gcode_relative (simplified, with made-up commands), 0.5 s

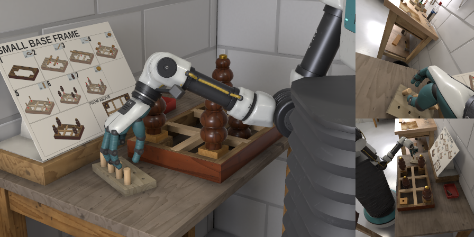R 497 -177 78, 0 0 -100, 87 50 0, 31, tips 15 24 124, 24 70 126, 6 70 125, -10 41 66, -21 39 59. Base. Camera 408 908 566, -2 -94 -34, -100 3 -1

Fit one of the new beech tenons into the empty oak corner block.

G91 G1 X-0.1 Y0.5 Z-24.3 A0.0 B0.0 C0.0 S31.5
